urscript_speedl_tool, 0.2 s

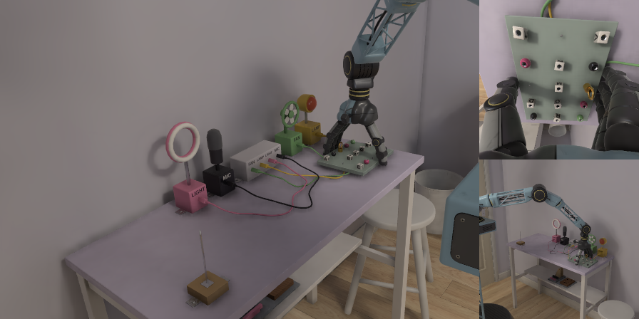R 314 599 1335, -4 100 -1, -76 -2 65, 152, tips 0 -89 177, 30 87 179, 0 86 178, -30 87 179. Camera 625, -3 40 91, 100 9 0

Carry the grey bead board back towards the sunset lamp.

speedl(in_tool([0.000, 0.000, 0.000, 0.00, 0.00, 0.00]), a=5)
rq_move(0)
set_thumb([0.000, -0.030, -0.010])
set_index([0.000, 0.019, -0.005])
set_middle([0.000, 0.026, -0.005])
set_ring([0.000, 0.023, -0.005])
